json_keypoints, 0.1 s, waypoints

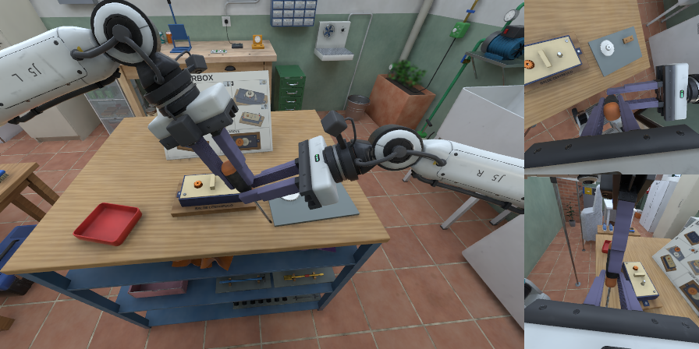R 420 39 1060, 7 86 -50, 100 -8 0, 28. L 423 57 1088, -4 -44 -90, -8 -89 44, 29. Camera 152 3 1369, 71 2 -70, 3 -100 0
{"right": {"points": [411.1, -64.1, 1120.4, 395.7, 41.4, 1060.4, 443.9, 37.4, 1060.5]}, "left": {"points": [427.8, 109.5, 1196.0, 421.1, 34.7, 1099.2, 424.9, 78.4, 1077.6]}}

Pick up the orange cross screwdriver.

{"right": {"points": [411.7, -63.3, 1121.1, 379.7, 42.9, 1059.9, 461.1, 36.2, 1060.1]}, "left": {"points": [427.8, 110.3, 1196.4, 422.3, 47.9, 1093.6, 423.9, 65.9, 1084.6]}}
